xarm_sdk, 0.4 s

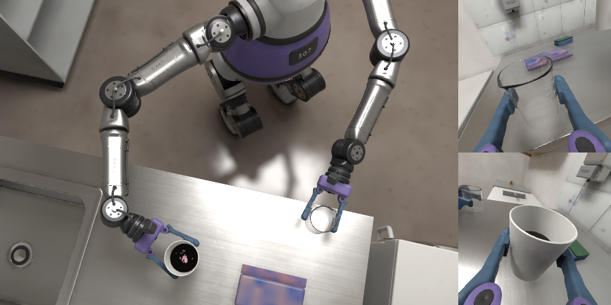R 535 -663 113, 88 42 -21, 43 -91 0, 77. L 646 -304 47, 55 -82 -17, -83 -56 0, 68. Camera 607 -551 1141, -23 12 -97, 53 85 -2
right.set_servo_cartesian([535.0, -662.9, 113.4, -179.2, -77.7, 24.4])
right.set_gripper_position(653)
left.set_servo_cartesian([646.5, -303.8, 46.9, -179.5, -80.5, -56.6])
left.set_gripper_position(576)

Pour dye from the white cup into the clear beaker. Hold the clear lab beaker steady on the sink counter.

right.set_servo_cartesian([577.8, -570.7, 111.7, -179.9, -77.7, 40.7])
right.set_gripper_position(578)
left.set_servo_cartesian([646.4, -303.6, 46.9, -179.4, -80.5, -56.7])
left.set_gripper_position(475)
